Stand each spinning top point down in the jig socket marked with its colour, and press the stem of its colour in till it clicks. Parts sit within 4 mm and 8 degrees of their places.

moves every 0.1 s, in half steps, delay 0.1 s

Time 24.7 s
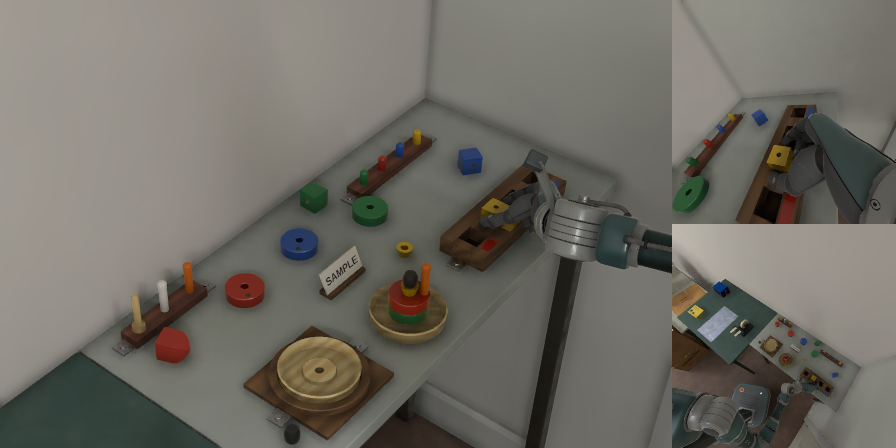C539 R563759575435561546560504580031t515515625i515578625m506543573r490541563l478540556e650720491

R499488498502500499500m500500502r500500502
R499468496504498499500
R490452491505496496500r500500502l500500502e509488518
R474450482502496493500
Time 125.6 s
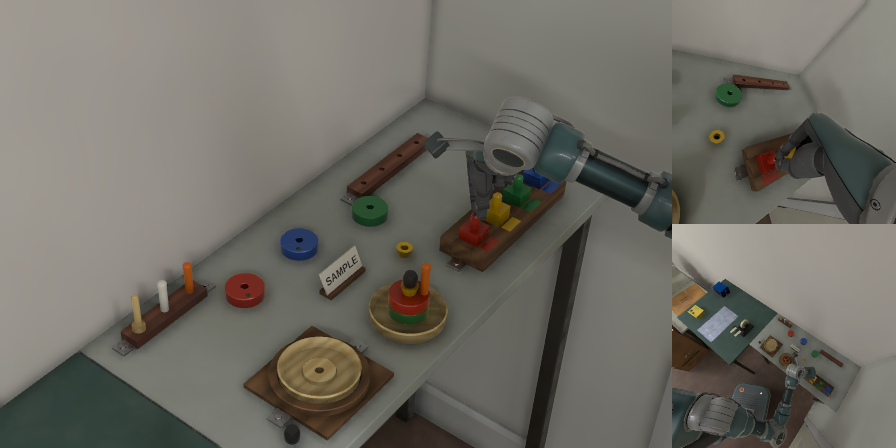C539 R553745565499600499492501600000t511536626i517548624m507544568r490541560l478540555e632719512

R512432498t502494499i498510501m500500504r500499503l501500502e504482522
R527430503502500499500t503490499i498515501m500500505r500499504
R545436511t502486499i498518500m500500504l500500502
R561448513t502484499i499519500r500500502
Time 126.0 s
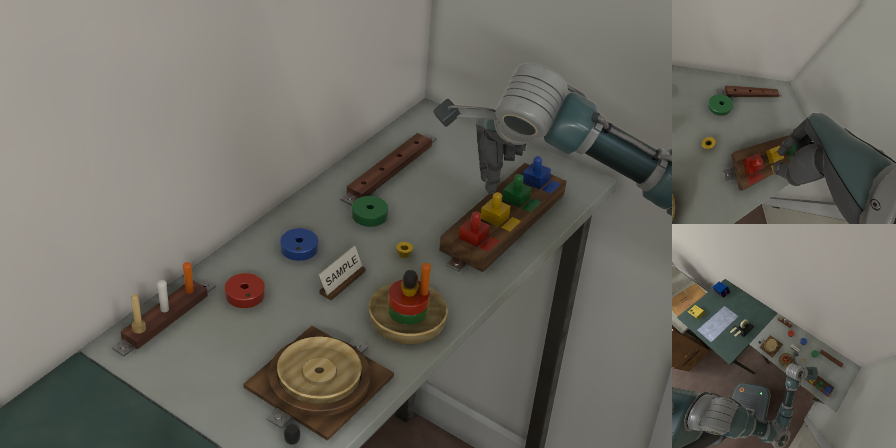C539 R558733566499600500492500600010t514527625i515562625m507544572r490540564l478540557e634716516

R570464514t501483500i500519500m500500502r500500502l500500502
R572480515t501485500i500516500
R558492512t500491500
R542498509t500497500i500505500l501499501
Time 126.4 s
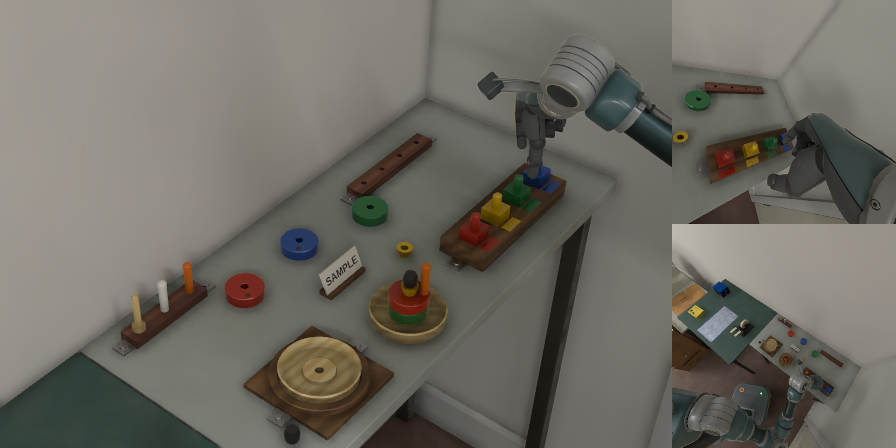C539 R572728569499600500492500600039t515510625i515583625m507543574r490540566l478540559e643714511

R523500504
R509500501
R502500499
hold
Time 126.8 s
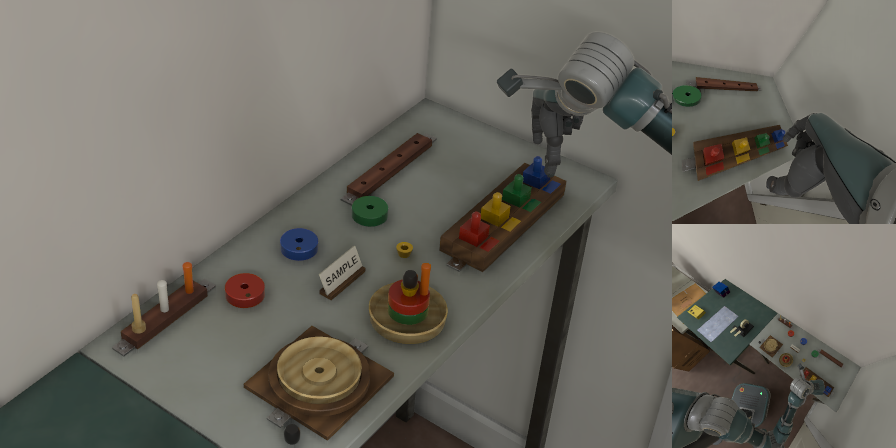C539 R575728570499600500492500600040t515509625i515584625m507544574r490540566l479539559e644714510

hold
hold
hold
hold
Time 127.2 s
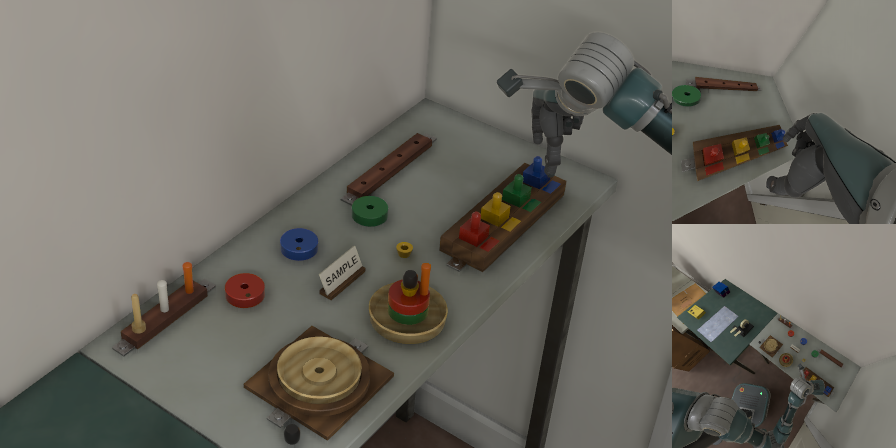C539 R575728570499600500493500600040t515509625i515584625m507544574r490540566l479539559e645714510

hold
hold
hold
hold
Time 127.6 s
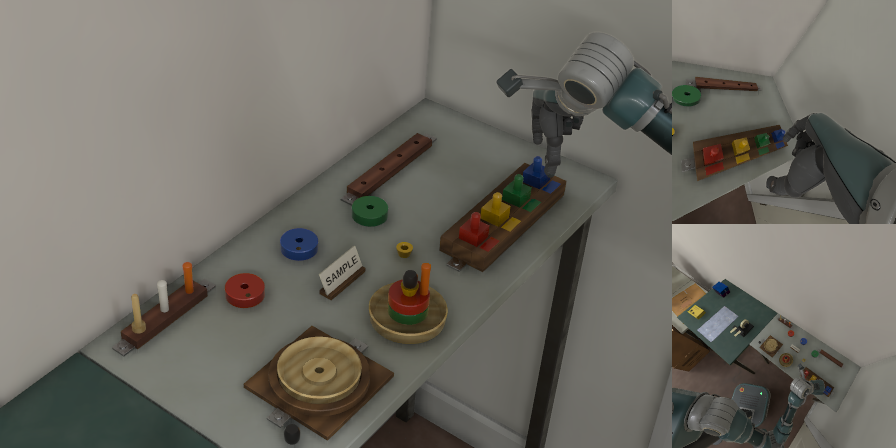C539 R575728570499600500493500600040t515509625i515584625m507544574r490540566l479539559e645714510

hold
hold
hold
hold
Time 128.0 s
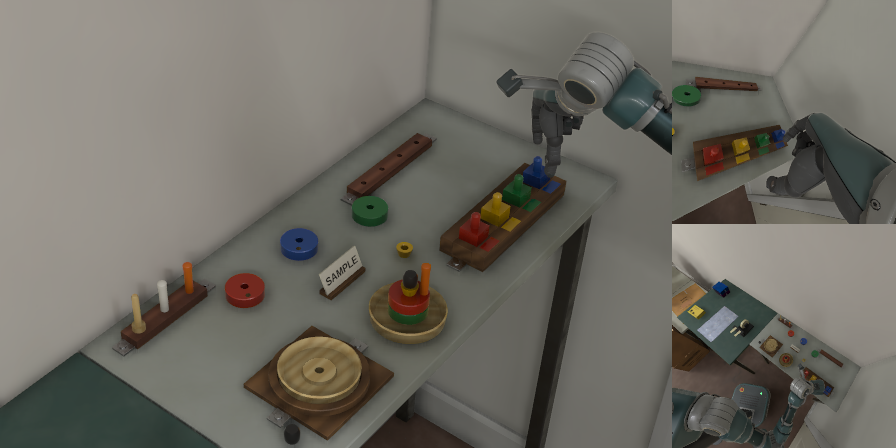C539 R575728570499600500493500600040t515509625i515584625m507544574r490540566l479539559e645714510

done
